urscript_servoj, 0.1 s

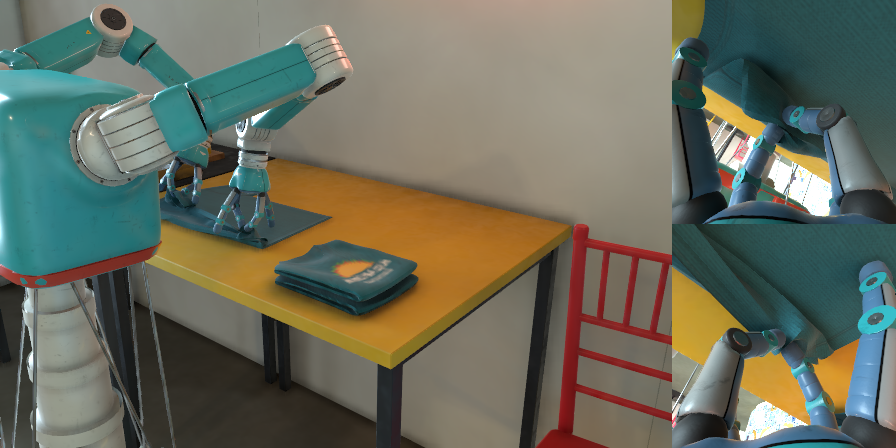R joints 106 41 -107 108 -67 60 -18, 365 -108 38, -21 0 -98, 6 -100 -1, 1, tips 0 -8 122, 76 0 122, 0 6 121, -76 0 122. L joints 110 38 -127 90 -33 69 36, 389 178 40, -52 0 -85, 85 -2 -52, 1, tips 0 7 121, 75 0 122, 0 -7 121, -75 0 122. Torso joints 372. Base. Camera -440 -1147 534, 67 65 -36, 69 -72 -1
servoj([1.8419, 0.7135, -1.8685, 1.8930, -1.1613, 1.0556, -0.3184]) # right
rq_move(254) # right
set_thumb([0.000, -0.008, 0.122]) # right
set_index([0.076, 0.000, 0.122]) # right
set_middle([0.000, 0.006, 0.121]) # right
set_ring([-0.076, 0.000, 0.122]) # right
servoj([1.9256, 0.6677, -2.2180, 1.5636, -0.5785, 1.2126, 0.6332]) # left
rq_move(252) # left
set_thumb([0.000, 0.007, 0.121]) # left
set_index([0.075, 0.000, 0.122]) # left
set_middle([0.000, -0.007, 0.121]) # left
set_ring([-0.075, 0.000, 0.122]) # left
set_torso([0.372])
set_base([0.000, 0.000, 0.0000])

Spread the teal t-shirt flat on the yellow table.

servoj([1.8412, 0.7130, -1.8691, 1.8912, -1.1619, 1.0557, -0.3196]) # right
rq_move(255) # right
set_thumb([0.000, -0.002, 0.119]) # right
set_middle([0.000, -0.003, 0.116]) # right
servoj([1.9217, 0.6664, -2.2195, 1.5627, -0.5820, 1.2075, 0.6330]) # left
rq_move(255) # left
set_thumb([0.000, 0.002, 0.118]) # left
set_middle([0.000, 0.002, 0.116]) # left
